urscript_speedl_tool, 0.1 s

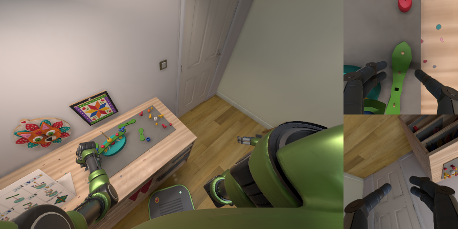R 502 754 354, -32 76 56, -94 -20 -26, 35, tips 0 -27 146, 12 25 147, -12 26 147. L -581 906 225, -1 100 0, -88 -1 -48, 53, tips 0 36 145, 12 -34 147, -12 -35 147. Base. Camera 963, 0 80 60, 100 0 0

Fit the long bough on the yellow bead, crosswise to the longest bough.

speedl(in_tool([0.000, 0.000, 0.000, 0.00, 0.00, 0.00]), a=5) # right
rq_move(184) # right
set_thumb([0.000, 0.000, 0.000]) # right
set_index([0.000, 0.000, 0.000]) # right
set_middle([0.000, 0.000, 0.000]) # right
speedl(in_tool([-0.002, -0.001, 0.055, 0.06, -0.01, -0.04]), a=5) # left
rq_move(147) # left
set_thumb([0.000, 0.000, 0.000]) # left
set_index([0.000, 0.000, 0.000]) # left
set_middle([0.000, 0.000, 0.000]) # left
set_base([0.000, 0.000, 0.00])
